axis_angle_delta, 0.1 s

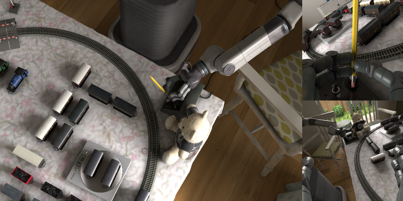R 529 -252 358, 12 94 -32, 95 -20 -23, 126, tips 0 -75 146, 12 74 147, -12 74 147. L 594 332 81, 85 -42 -32, -52 -72 -45, 0, tips 0 10 130, 12 -7 131, -12 -6 130. Camera 1125 483 1336, -35 -14 -92, -50 86 6

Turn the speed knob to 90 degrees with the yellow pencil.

right position: 0.0 0.0 0.0
left position: 0.3 0.1 0.1; rotation: 0.05 -0.80 -0.60 0.3; thumb: 0.0 -2.1 -2.0; index: 0.0 1.7 -1.2; middle: 0.0 1.6 -1.0
